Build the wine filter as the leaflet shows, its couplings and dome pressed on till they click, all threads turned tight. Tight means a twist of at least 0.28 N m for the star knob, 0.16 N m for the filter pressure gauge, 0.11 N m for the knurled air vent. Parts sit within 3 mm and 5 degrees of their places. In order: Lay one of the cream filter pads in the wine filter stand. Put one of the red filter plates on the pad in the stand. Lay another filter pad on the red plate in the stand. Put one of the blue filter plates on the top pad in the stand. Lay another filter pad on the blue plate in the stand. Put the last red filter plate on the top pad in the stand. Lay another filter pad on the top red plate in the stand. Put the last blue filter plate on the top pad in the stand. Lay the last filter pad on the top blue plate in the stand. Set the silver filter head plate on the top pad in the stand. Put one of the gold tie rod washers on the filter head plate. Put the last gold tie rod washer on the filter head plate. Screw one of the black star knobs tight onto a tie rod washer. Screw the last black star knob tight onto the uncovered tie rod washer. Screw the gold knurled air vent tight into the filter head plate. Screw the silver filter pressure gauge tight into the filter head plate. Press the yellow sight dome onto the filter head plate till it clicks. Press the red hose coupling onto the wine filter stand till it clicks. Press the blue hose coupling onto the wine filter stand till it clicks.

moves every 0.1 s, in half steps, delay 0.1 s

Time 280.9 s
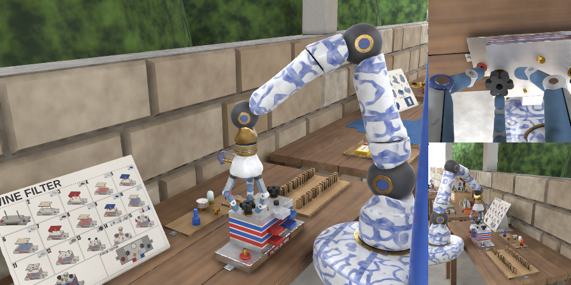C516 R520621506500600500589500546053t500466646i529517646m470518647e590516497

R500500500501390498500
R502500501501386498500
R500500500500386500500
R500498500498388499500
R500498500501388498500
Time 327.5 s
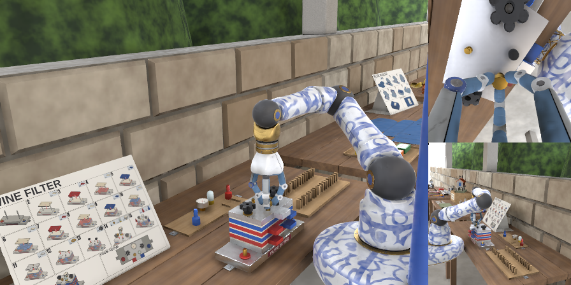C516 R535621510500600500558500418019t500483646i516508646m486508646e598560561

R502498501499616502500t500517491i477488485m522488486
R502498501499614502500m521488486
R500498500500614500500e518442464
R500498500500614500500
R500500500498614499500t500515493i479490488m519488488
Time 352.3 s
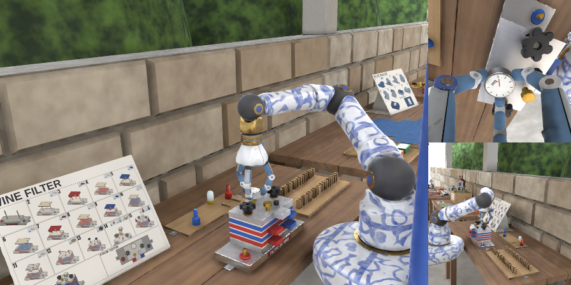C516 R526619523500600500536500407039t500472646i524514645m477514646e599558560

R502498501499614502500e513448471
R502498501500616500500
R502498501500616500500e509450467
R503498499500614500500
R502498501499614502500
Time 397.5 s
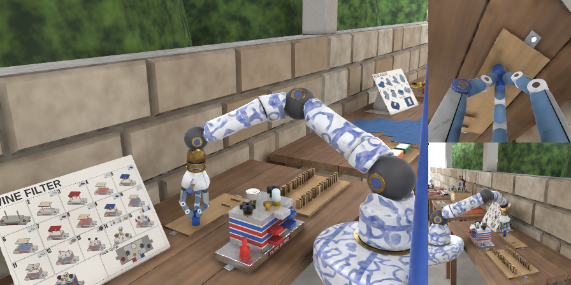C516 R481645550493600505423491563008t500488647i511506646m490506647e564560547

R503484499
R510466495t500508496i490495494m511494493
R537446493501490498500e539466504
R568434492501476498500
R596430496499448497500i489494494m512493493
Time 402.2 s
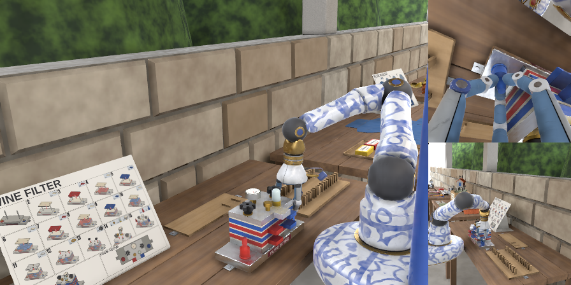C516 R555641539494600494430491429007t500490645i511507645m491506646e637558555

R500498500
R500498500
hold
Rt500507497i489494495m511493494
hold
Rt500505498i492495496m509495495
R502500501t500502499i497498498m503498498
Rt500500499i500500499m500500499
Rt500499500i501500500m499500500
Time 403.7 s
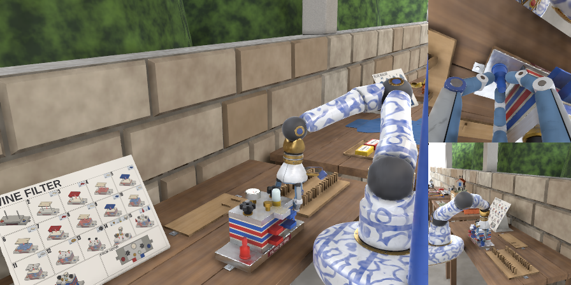C516 R556641539494600494430492429023t500481646i517510646m483510646e637558555

R500496500
R500484500t500499500
R502468501
R503448503
R504428506e517484483
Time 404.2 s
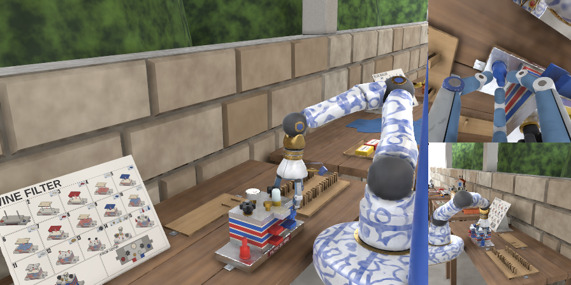C516 R556634539494600494430492429025t500480646i518510647m483510646e639555553

R506406507e519482479
R506394507
R507400505
R505418504
R503452503
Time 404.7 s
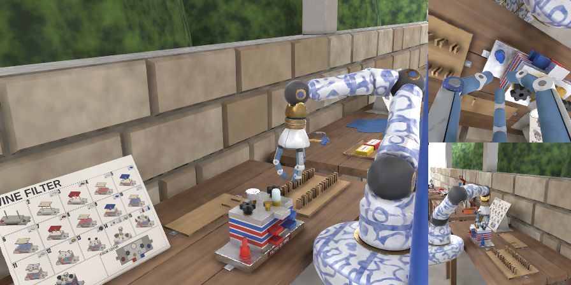C516 R558610541494600494431491429025t500480646i518510647m483510646e643550547

R499482502
hold
R500500500
R502498501t500497500i503501500m497501500
R506496507t500491500i508504500m492504500
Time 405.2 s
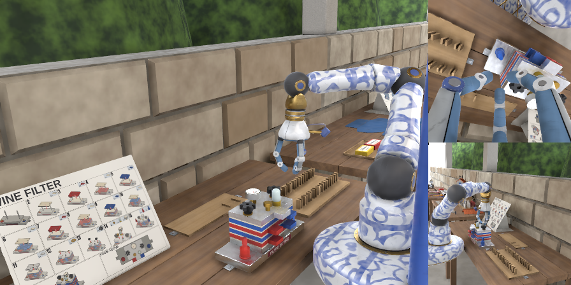C516 R558608541494600494431492429026t500479646i518511647m482510646e643549546

R510492513t500486500i512507500m488507500
R516486519t500483500i515509500m485509500
R520482525t500483500i516509500m484510500
R522480526t500486500i513508500m486508500
R520482525m491505500
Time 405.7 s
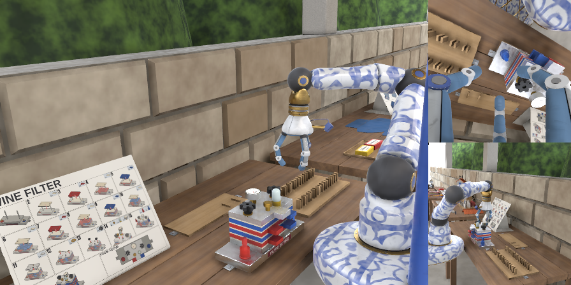C516 R562604546494600494431491429071t500456646i537521647m463522647e647550545

R518484520
R515488517i502501500
R509494510
R503498503
hold
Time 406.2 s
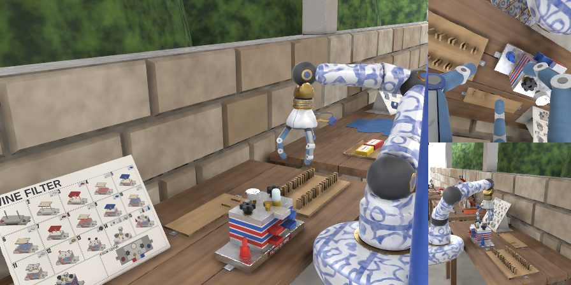C516 R565602550494600494431491429080t500452646i541524647m459524647e649551544

hold
hold
hold
hold
hold
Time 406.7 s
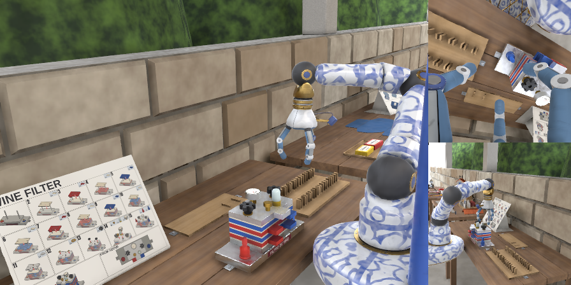C516 R565602550494600494431491428080t500452646i541524647m459524647e649551544

hold
hold
hold
hold
hold
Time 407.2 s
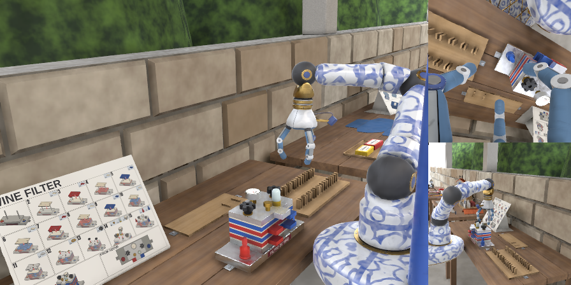C516 R565602550494600494431491429080t500452646i541524647m459524647e649551544

done
